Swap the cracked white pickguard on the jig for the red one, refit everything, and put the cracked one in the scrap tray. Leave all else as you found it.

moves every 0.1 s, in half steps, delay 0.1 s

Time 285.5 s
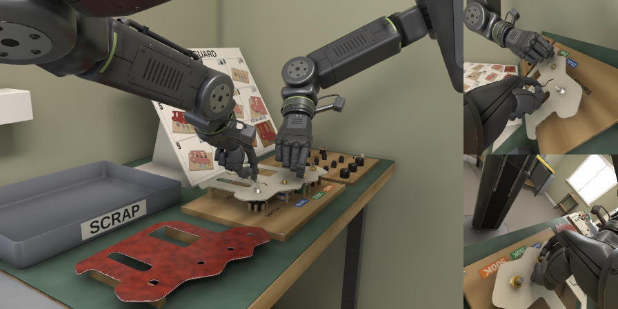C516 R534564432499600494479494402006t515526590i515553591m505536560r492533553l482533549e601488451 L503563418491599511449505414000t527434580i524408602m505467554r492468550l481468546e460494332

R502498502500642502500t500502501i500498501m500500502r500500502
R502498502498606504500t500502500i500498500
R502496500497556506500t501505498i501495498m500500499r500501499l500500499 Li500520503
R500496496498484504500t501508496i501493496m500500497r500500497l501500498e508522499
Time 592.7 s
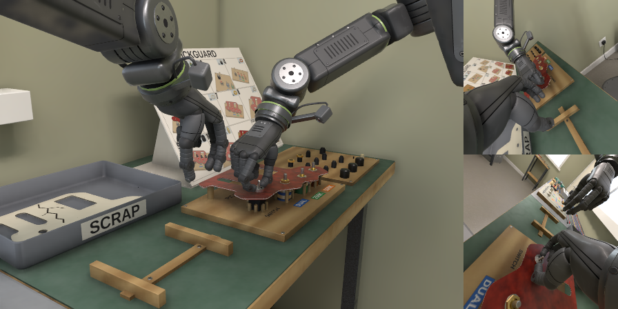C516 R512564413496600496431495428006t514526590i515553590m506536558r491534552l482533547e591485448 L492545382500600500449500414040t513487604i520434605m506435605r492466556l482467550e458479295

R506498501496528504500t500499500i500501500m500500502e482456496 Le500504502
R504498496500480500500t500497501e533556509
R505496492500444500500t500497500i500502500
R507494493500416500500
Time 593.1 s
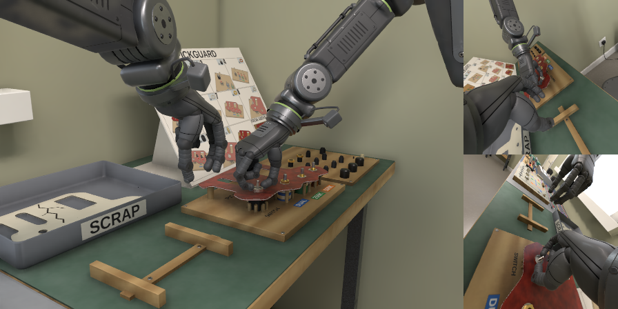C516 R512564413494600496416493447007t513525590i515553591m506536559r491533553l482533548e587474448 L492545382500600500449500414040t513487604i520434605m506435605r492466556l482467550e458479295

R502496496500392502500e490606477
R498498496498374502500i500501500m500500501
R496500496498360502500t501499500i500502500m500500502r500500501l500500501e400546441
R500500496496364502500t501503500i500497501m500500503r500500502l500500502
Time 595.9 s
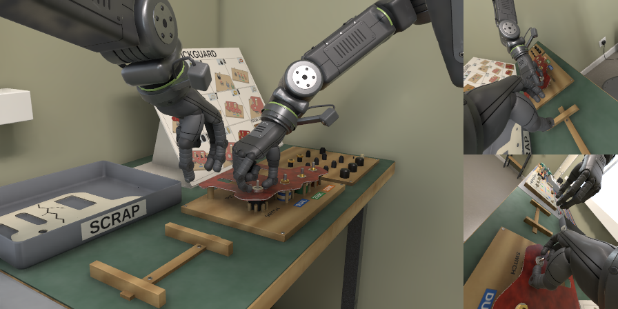C516 R513564413496600496426494433013t514521590i514557592m506537562r492534556l482533550e590481449 L492545382500600500449500414040t513487604i520434605m506435605r492466556l482467550e458479295

R493500487498370502500
R497500490498358502500e390540436
R502500496496374502500t500504500i500496500e394518437
R506498499496414502500t500502500i500498499r500500499
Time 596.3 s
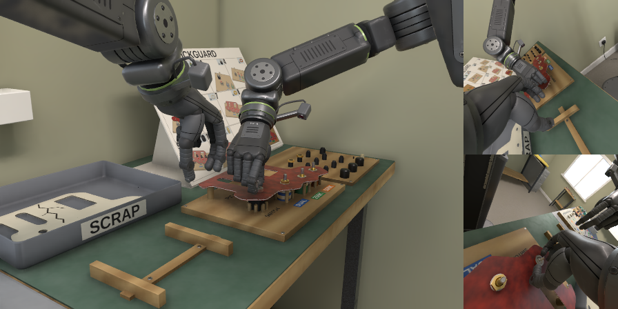C516 R512565412499600494483494402012t514522590i514557592m506537562r492534556l482533550e584493443 L492545382500600500449500414040t513487604i520434605m506435605r492466556l482467550e458479295

R504496496498474500500t500501500i500499500r500500499
R502496496502542500500i500499500
R504496498502596498500t501503499i501496499m500500499l501500499e577482548
R508494501502628498500t501507497i502492497m500500497r500500498l501500498
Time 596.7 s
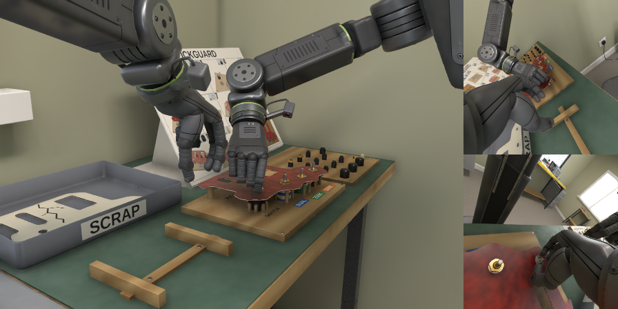C516 R512564412500600493496493400009t514524590i515554591m506537562r492534555l482533550e577494439 L492545382500600500449500414040t513487604i520434605m506435605r492466556l482467550e458480295

R512494503500636500500t501508496i501492496
R509496507498630502500t501507497m500500497r500500497l501500498e560420540
R505498507498620504500t501508497i501492497m500500498
R507498509496592504500t501504499i501496499m500500499r500500499
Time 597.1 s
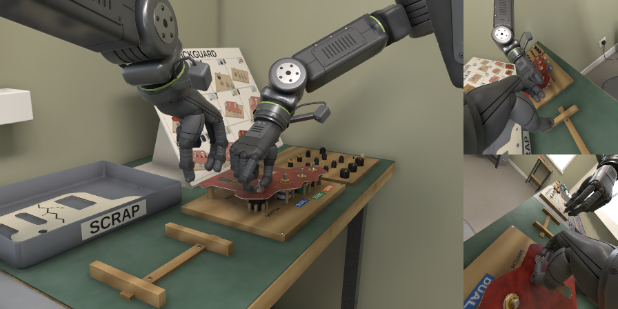C516 R512564412497600496433495426006t514525590i515552590m506537558r492534552l483533548e590487448 L492545382500600500449500414040t513487604i520434605m506435605r492466556l482467550e458479295

R507498507496558504500t500499500i501500500m500500501r500500501l500500501
R506498501496508502500i500501500m500500502e508502503
R506498497500462500500t500497500i500502500
R507496495500426500500
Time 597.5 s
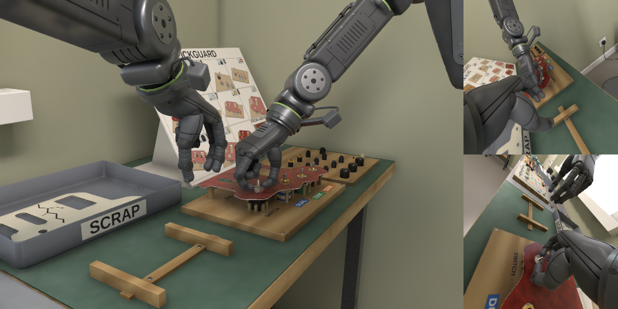C516 R512564413494600496415493447008t514525590i515553591m506537559r492533553l482533548e585472447 L492545381500600500449500414040t513487604i520434605m506435605r492466556l482467550e458480295

R505496494500400502500t500498500e515618490
R499496494498378502500i500502500m500500501r500500501l500500501
R497498492498362502500i499502500
R499498494496356502500t500500501i499500501m500500503r500500502l500500501e388536432
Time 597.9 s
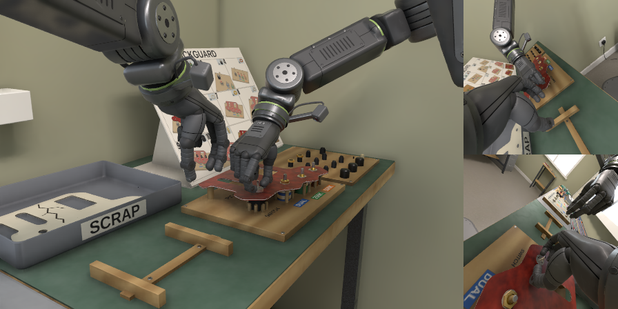C516 R513564413497600495445494417011t514522590i515555591m506537560r492533553l482533549e590489447 L493545382500600500449500414040t513487604i520434605m506435605r492466556l482467550e458479295

R504498496496384502500t500502501i499500501l500500501
Rt500503499i500497499m500500501
R504496496500496500500t500503500i500497500
R502496496502560498500t500501499i500498499e545486531
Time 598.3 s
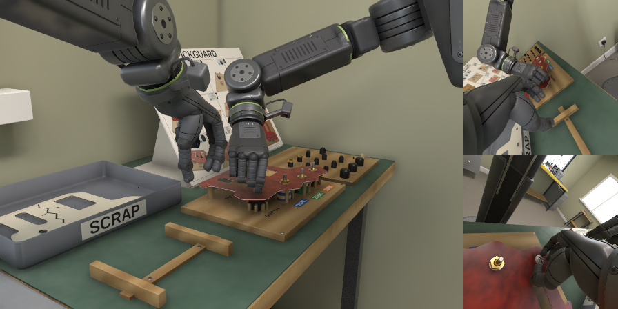C516 R512564412500600492506492400009t514524590i514555592m506536562r492533555l482533550e576494439 L492545382500600500449500414040t513487604i520434605m506435605r492466556l482467550e458479295

R504496498502608498500t501505498i501496498m500500498r500501498l500500498
R508494501500634500500t501508497i501493497m500500497r500500497l501500498e600456561
R512496505498638502500i501493497e583440551
R509498507498630502500t501509497i501493497m500500497r500500498l501500498e539410532
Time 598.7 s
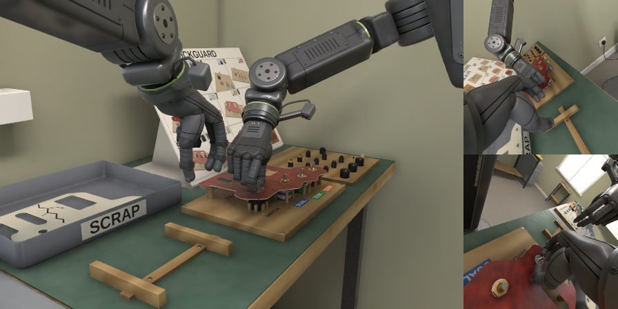C516 R512564412498600495457495410006t514526590i515552590m506537560r492534553l482533548e585491445 L492545382500600500448500414040t513487604i520434605m506435605r492466556l482467550e458479295

R507500507498614502500t501506497i501494498e479368504 Le500498504
R507498507496580504500t500502499i500498499m500500501r500501500l499500500e457382489 Le500502504
R506498503496540504500t500499500i500500499r500500501l500500501e473436493
R506498499498488502500t500498500i500501500e529542509
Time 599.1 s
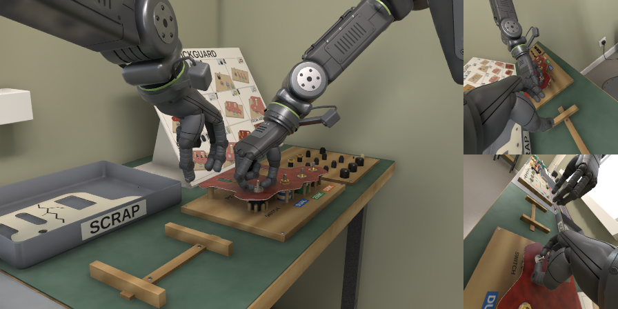C516 R512564413495600496416493447006t514526590i515553590m506536559r492534552l482533547e587475448 L492545382500600500449500414040t513487604i520434605m506435605r492466556l482467550e458479295

R506496497500446500500t500496501i500502500
R507496495500412500500t500497500e542626502
R502496496500386502500t500499500
R497498492498368502500i499502501m500500501r500500501l500500501e436578455
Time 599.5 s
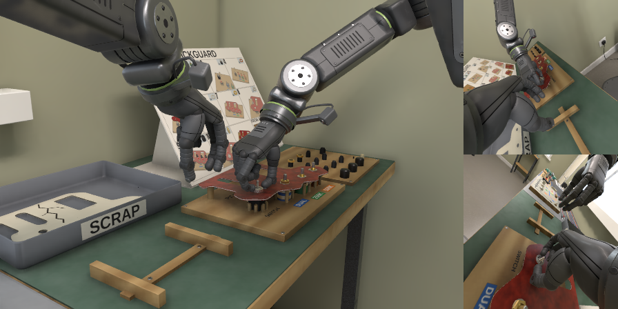C516 R513564413496600496432494427010t514523590i515555590m506537560r492534553l482533548e591483449 L493545382500600500449500414040t513487604i520434605m506435605r492466556l482467550e458479295

R497500492496358502500r500500502e400546439
R501498494496366502500t501503500i500497501m500500502r500500502l500500502e390524432
R504496498496404502500t501502500i500498500
R504496498498458500500t501500500i500499500
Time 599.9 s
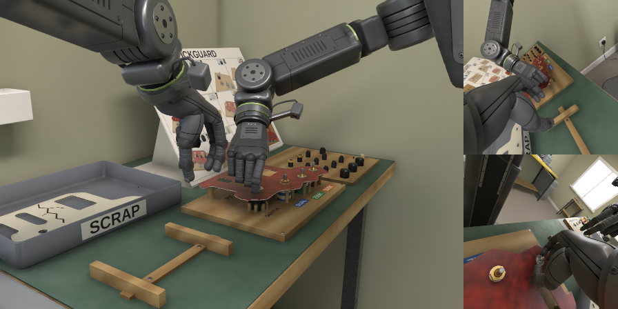C516 R512565412499600493488493401010t514524590i514556591m506536561r492534554l482533549e580493441 L492545382500600500449500414040t513487604i520434605m506435605r492466556l482467550e458479295

R504496498500530500500t500500499i500499500e520492516
R502496498502588498500t500504499i501496499m500500499r500500499l500500499
R508496501502624498500t500508498i501492497m500500497r500500497l500500498
R510494503500638500500t501508498i501493497l501500498e593452556
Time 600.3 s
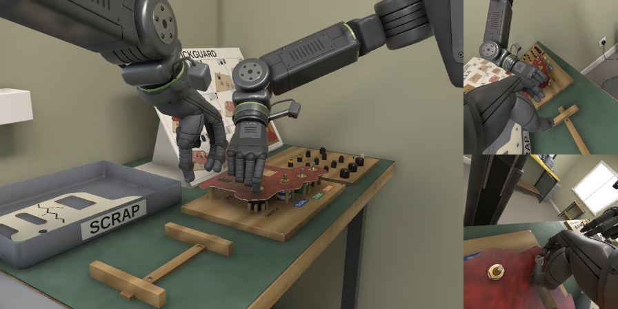C516 R512564412499600493484493402006t514525590i515552591m506536561r492534554l482533549e579493441 L492545382500600500449500414040t513487604i520434605m506435605r492466556l482467550e458479295

R510496505498634502500m500500497l501500498e566424543
R507498507498624502500i501493497m500500497r500500498l501500498e504382519
R507500509496598504500t501503499i501496499m500500499r500500499l500500499e464370496 Le500502504
R507498507496564504500t500499500i500499500m500500502r500500501l500500501e457402487
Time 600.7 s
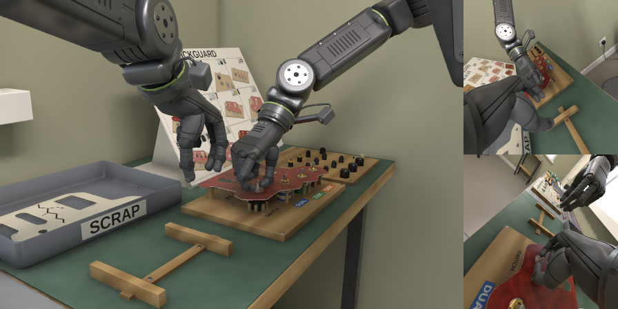C516 R512564413496600496424495435005t514526590i515552591m506537557r492534551l483533547e590483448 L492545382500600500449500414040t513487604i520434605m506435605r492466556l482467550e458479295

R506498503498514502500t499498500i500501500m500500502e504492502
R506498497500464500500t499497501i500502500l500500501e545580513 Le500500504
R507496495500424500500t499497500
R505494494500394500500i500502500
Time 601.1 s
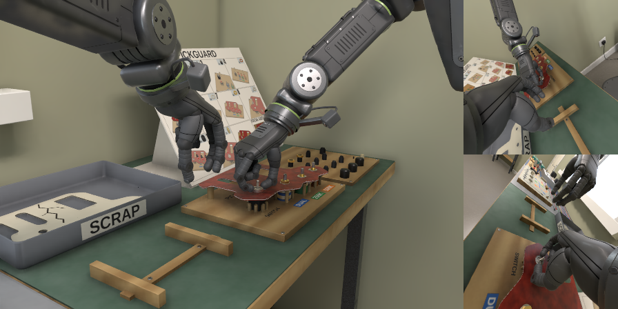C516 R512564412495600496420494441009t514524591i515554591m506536559r492534553l482533548e587475448 L492545382500600500449500414040t513487604i520434605m506435605r492466556l482467550e458480295

R499498494498374502500i499502500m500500501l500500501e460596464
R497500494498360502500i499502500m500500502r500500501
R501500494496356502500t501501500i500498500m500500503r499500503l500500502e388532432
R502498496496388502500i500499500
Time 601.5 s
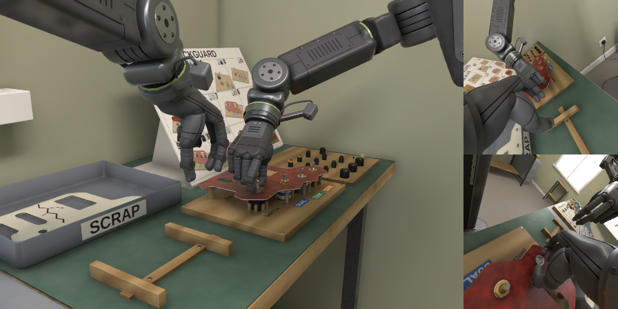C516 R512564412499600494472494404011t513523590i514556591m506536560r492534553l482533549e586492445 L492545382500600500449500414040t513487604i520434605m506435605r492466556l482467550e458479295

Rt501504499i501496499m499500500r500500501l500501500
R504496498500504500500t500503500i500498500m500500501l500500501
R504496498502566500500i500498499m499500500l501500500e553488536
R506496499502612500500t501505498i501496498m500500498r500500498l500500498
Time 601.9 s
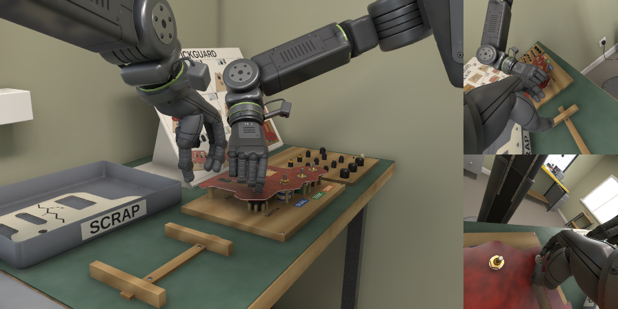C516 R512564412500600492503492400007t514525590i515553591m505536562r492534555l482533550e576494438 L492545382500600500449500414040t513487604i520434605m506435605r492466556l482467550e458479295

R510494501500636500500t501508496i501492496e598454560
R510494505498638500500i501493497m500500497r500500497l500500498e575436548
R507496507498632502500t501508497i501492497m500500497l501500498e531396529
R507498509496612502500t501505498i501495498m500500499e474366501 Le500500504
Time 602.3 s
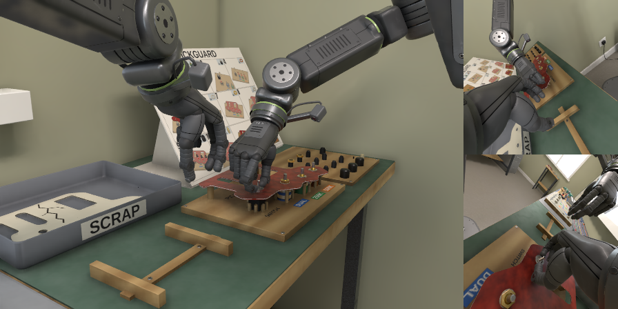C516 R512564413497600496440495420006t514526590i515552590m505536559r492534553l482533548e588488447 L492545382500600500449500414040t513487604i520434605m506435605r492466556l482467550e458480295

R507498507496576504500t500501500i500499500m500500501r500500501l500500501e459390490
R506498503496532504500t500499500i500501500m500500502e484454494
R504496498500476502500t500498500e533560509
R505496494500432500500t500496501i500502500
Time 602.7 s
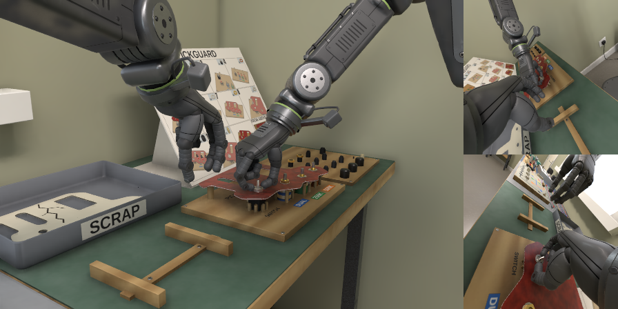C516 R513564413494600496415493448006t514526590i515553591m505536559r492533553l482533548e585472447 L492545381500600500449500414040t513487604i520434605m506435605r492466556l482467550e458480295

R505496494500398500500e527628495
R500498496498376502500t500499500
R499498494498362502500i499502500m500500501r500500501l500500501e425572450
R501498494496356502500i500500501m500500503r500500502l500500502e392540435
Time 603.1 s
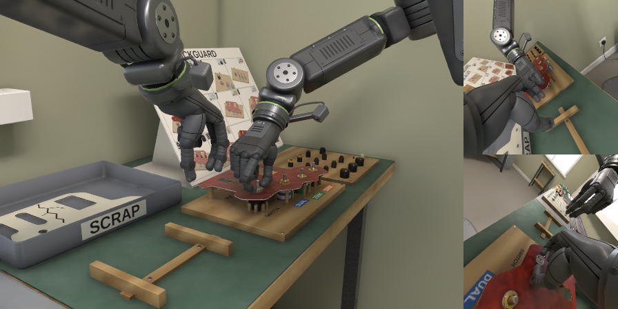C516 R513564413498600495451494413010t514523590i515555591m505536560r492534553l482533548e590488447 L493545382500600500449500414040t513487604i520434605m506435605r492466556l482467550e458479295

R502498496496380502500t501501500
R504496498498422502500t501503499i501497499m500500501l501500500
R504496496500488500500t501502500i500497500l501500500
R502496496502554500500i500498499e541490528
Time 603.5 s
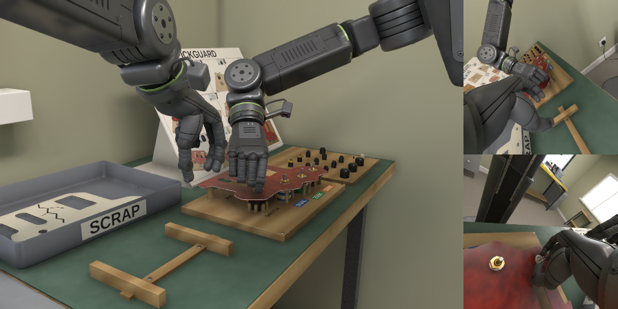C516 R512564412500600492508492401008t514524590i515554591m505536562r492534555l482533550e576494439 L492545382500600500449500414040t513487604i520434605m506435605r492466556l482467550e458479295

R504496498500606498500t500505498i500496498m500500498r500501498l500500499e581476553
R508494501500632500500t500503499i500497499r500500498l500500498
R512494505498640500500t500504499m500500498r500500498l500500498e585436553
R509496507498634502500t501504499i500497499m500500498r500500498l500500498e543404535
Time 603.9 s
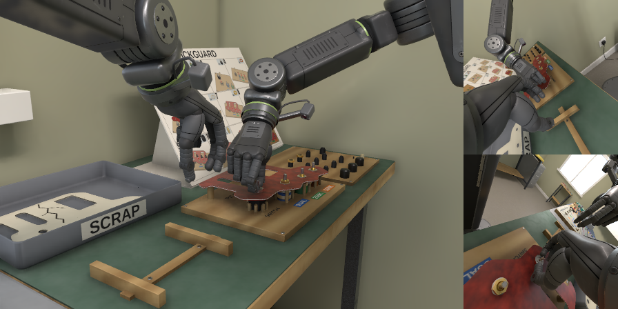C516 R512564412498600495459494409006t514526590i515552591m505536560r492534553l482533548e584491444 L492545382500600500448500414040t513487604i520434605m506435605r492466556l482467550e458479295

R507498507496620502500t501502499e479366504 Le500502502
R504500502496584504500t500499500i500498499m500500501r500500501l500500501
R502500498i500500499
Rt499498501i500501500
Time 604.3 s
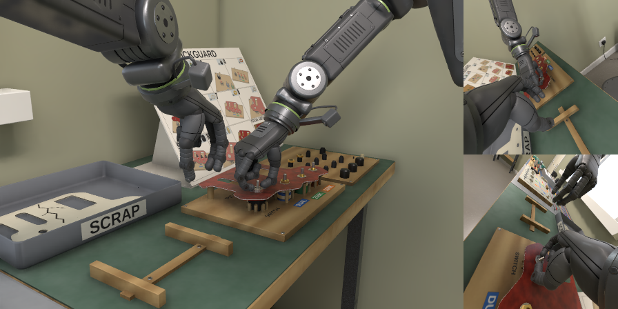C516 R512564413495600496415493447006t514526589i515553591m505536559r492534553l482533548e586474447 L492545382500600500449500414040t513487604i520434605m506435605r492466556l482467550e458480295

Rt500497500i500502500
Rt500496501i500503500
Rt500497500i500504500
Rt500497501i499504501m500500501r500500501l500500501
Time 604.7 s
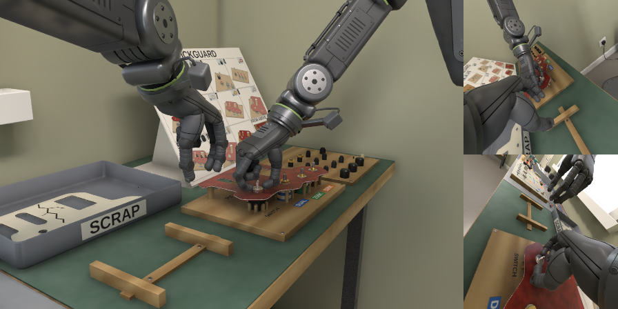C516 R512564413494600496413493451011t514523590i515555591m505536560r492534554l482533549e583469446 L492545382500600500449500414040t513487604i520434605m506435605r492466556l482467550e458480295

hold
Rm500500502r500500501
Rt501500500i500499500r499500501l500500501
R502498496500480500500t500502499
R506496501502448500500t501505498i501495498m500500499r500500499l500500499e570610525
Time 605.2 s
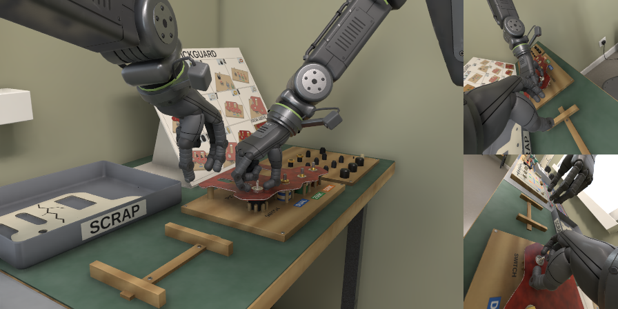C516 R512564413494600496413493451014t514520591i514558591m505536562r492534555l482533550e583469446 L492545382500600500449500414040t513487604i520434605m506435605r492466556l482467550e458480295

R509494507502418500500t500503499i500498499m500501500r500500501l501500500
R506496505500390502500t500500501i500500501r500500501e519624492
R499498492498372502500t500498501m500500501r500500501l500500501 Le498494502
R495498487496360502500i500501501
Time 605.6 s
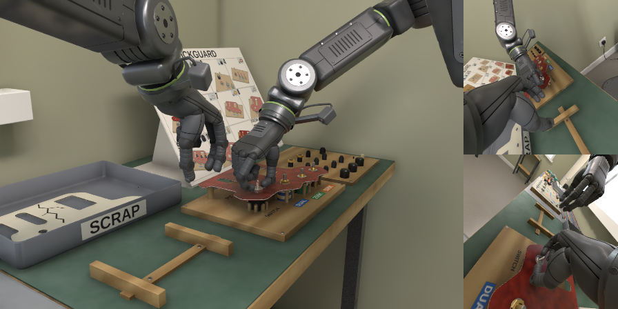C516 R513564413496600496434495425010t514523590i514556591m505537562r492534555l483533550e591485448 L492545382500600500449500414040t513487604i520434605m506435605r492466556l482467550e458480295

R499498492496358502500t500501500i500498500e389536430
R504498498496392502500t500501500i500499499e407516442
R504496496498438500500t500504499i500496498m500500499r500500499l500500499
R504496496500510500500t500503500i500497500r500501500
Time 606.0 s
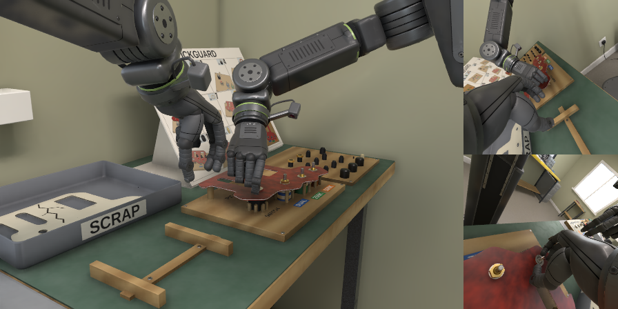C516 R512565412499600493492493401011t514523590i514556592m505536563r492534556l482533550e577493440 L492545382500600500449500414040t513487604i520434605m506435605r492466556l482467550e458479295

R502496496502572498500t500502500i500498500r500500499
R506496501502616498500t501505498i501496498m500500498r500500498l501500498e593474558
R510494505500636500500t501508496i501493496m500500497
R509496507498640502500t501507497i501494497r500500498l501500498e573428548
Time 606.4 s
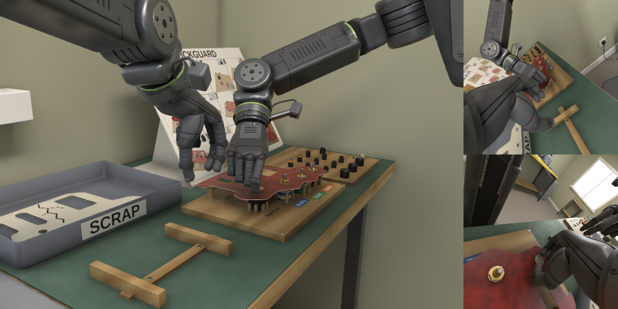C516 R512564412499600494480494402007t514525590i515552591m505536561r492534554l482533549e582492443 L492545382500600500449500414040t513487604i520434605m506435605r492466556l482467550e458479295

R508498505498636502500t501507497i501493498m500500497r500500498l500500498e518382524
R507498507496610504500t501503499i501496499m500500499r500500499l500500499e468366497 Le500502502
R508498505496570504500t500499500i500499500m500500501r500500501l500500501e459398488
R506498501496516502500t500499500i500501500m500500502e500486500
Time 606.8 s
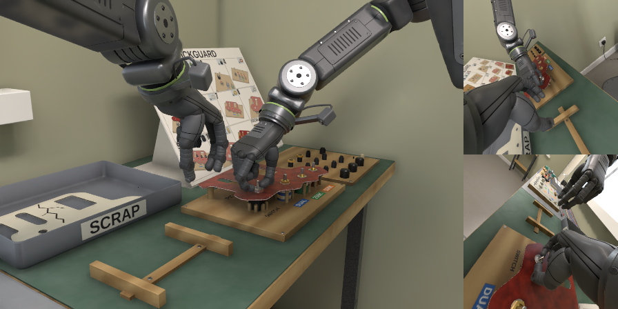C516 R512564413496600497421495439006t514526590i515552590m505536558r492534552l482533547e587477448 L492545382500600500449500414040t513487604i520434605m506435605r492466556l482467550e458479295

R506496497500460500500t500498500i500502500
R507496495500414500500t500498501e546626507
R504496496500384502500t500498500
R499498494498366502500t500499500i500501500e450594461
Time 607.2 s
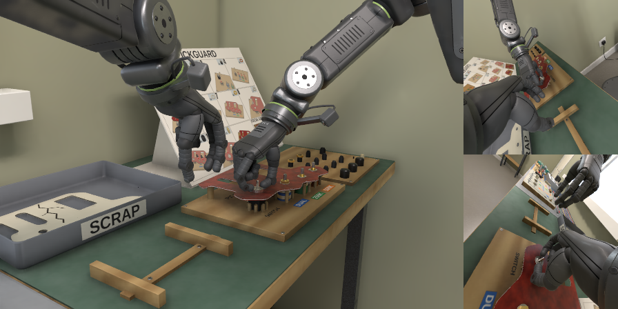C516 R512564412496600496425494434008t514524590i515554591m505536560r492534553l482533548e589480448 L492545382500600500449500414040t513487604i520434605m506435605r492466556l482467550e458479295

R497498492496356502500i499502500m500500501r500500501l500500501
R501498494496362502500t500503501i499501501m500500503r500500502l500500502e390530432
R504496496496398502500t501502500i500499500m500500502
R504496498498452502500t501504499i501495499m500500499r500500499l500500499
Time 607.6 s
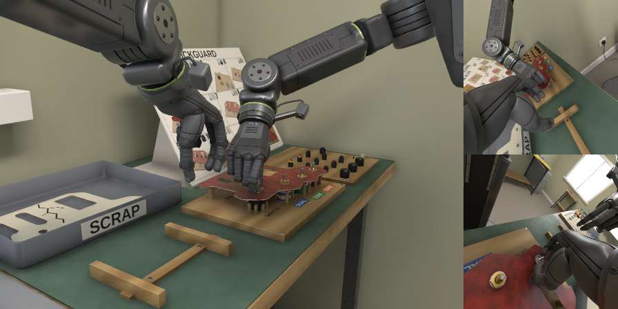C516 R512565412499600493486493401010t514524590i514556591m505536561r492534554l482533549e580493442 L492545382500600500449500414040t513487604i520434605m506435605r492466556l482467550e458479295

R502496496500524500500t500499500i500499501m500500501r500500501l500500501
R502496496502582498500t500503499i500498500m500501500r499500500l501500500e564480543
R506496501502622498500t500506497i500496498m500500498r500501498l500500498
R512494505500638500500t501509496i501493496r500500497l501500498e593448558
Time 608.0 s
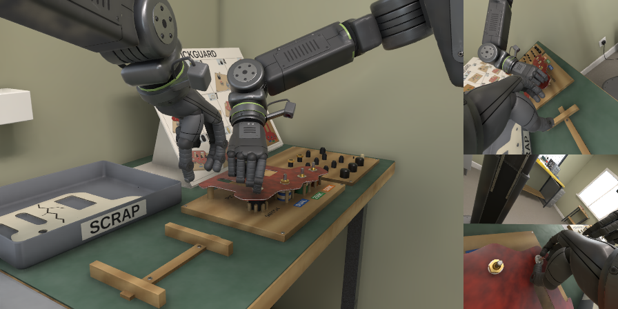C516 R512564412500600493493493401008t515524590i515553591m505536562r492534555l482533550e579493441 L492545382500600500449500414040t513487604i520434605m506435605r492466556l482467550e458479295

R511496507498640502500t501507497i501495497m500500497l501500498e562420543
R507498507498634502500t501507498i501495498m500500498r500500498e499368514 Le500498504
R505498507496602504500t500503499i500498499m500500499r500501500l500500499
R506498505496560504500t500499500i500499500m500500502r500500501l499500501
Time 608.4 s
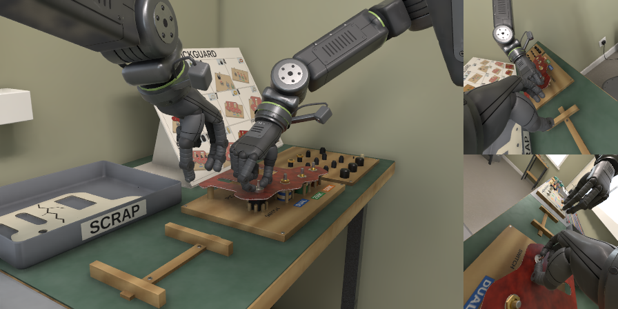C516 R512564413496600496429495430005t514526590i515553590m505537558r492534552l483533547e589481448 L492545382500600500449500414040t513487604i520434605m506435605r492466556l482467550e458479295

R506496499498498502500t500498500i500501500m500500502e516520506
R506496497500442500500t500497501i500502500r500500501l500500501e551598513
R507496495500398500500t500497501
R503496494498372502500t500498500e486618476
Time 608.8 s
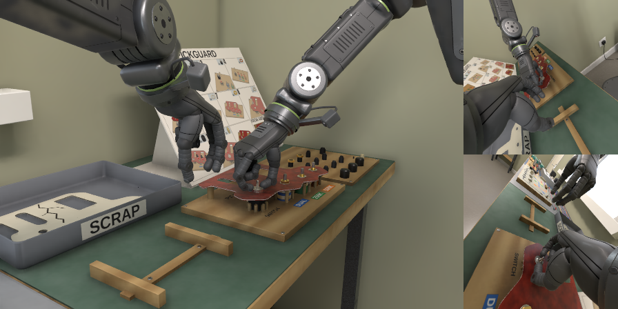C516 R512564412495600496417493445007t514525590i515553590m505536560r492534553l482533548e587476448 L492545381500600500449500414040t513487604i520434605m506435605r492466556l482467550e458479295

R499496492498360502500i499501500
R499498494496354502500i499502501m500500501r500500501l500500501e396544435
R500498496496376502500t501502500i500501501m500500503r500500502l500500502
R502498498496418502500t501503500i500498500m500500502r500500501l500500501
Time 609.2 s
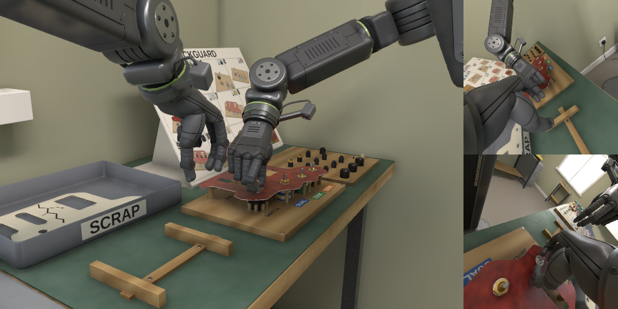C516 R512564412499600494476494403011t514523590i515555591m505536560r492534554l482533548e583492443 L492545382500600500449500414040t513487604i520434605m506435605r492466556l482467550e458480295

R504496496498482500500t501502500i500498500r500500501l500500501
R502496496500548500500i500499500e536490524
R504496498502600498500t500504499i500497499m500500499r500500499l501500499
R508496503502630500500t500508497i501493497m500500497r500500497l501500498e598456560
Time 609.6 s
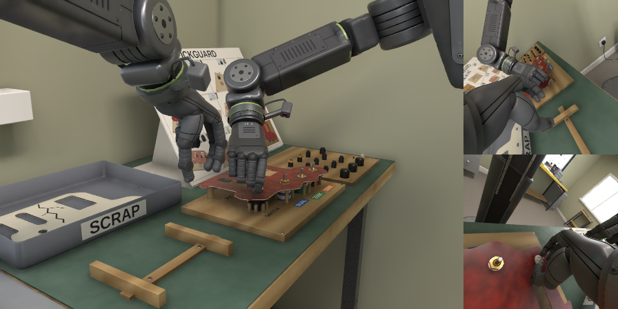C516 R512564412500600492501492400009t515524590i515554591m505536562r492534555l482533550e577493439 L492545382500600500449500414040t513487604i520434605m506435605r492466556l482467550e458480295

R511496507500642500500t501506498i501495498e583436553
R510498505498642502500t501503499i500498500m500500497r500500498l500500498e539392534
R507498507496624502500t501502500i500499500m500500499l500500499 Le499498506
R508498505496586504500t500499500i500499500m500500501r500500501l500500501
